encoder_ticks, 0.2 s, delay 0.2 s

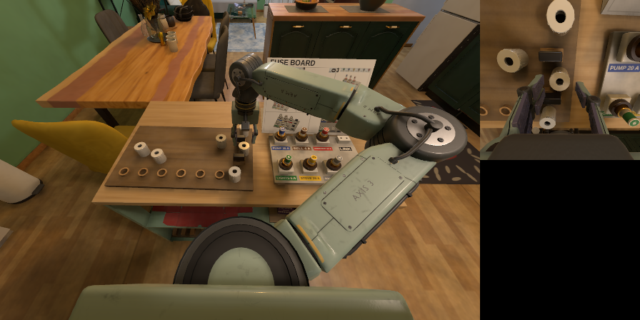R joints 61 104 -83 115 -74 90 -124, 659 -10 93, 0 0 -100, 0 -100 0, 56. Torso joints 596. Base. Head 1 53. Camera 230 1 537, 60 1 -80, 1 -100 0
2741,3237,1104,3361,1205,3071,632,56,596,0,0,2048,2057,2655

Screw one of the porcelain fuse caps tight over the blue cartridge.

2741,3225,1088,3369,1188,3059,636,56,596,0,0,2048,2057,2655
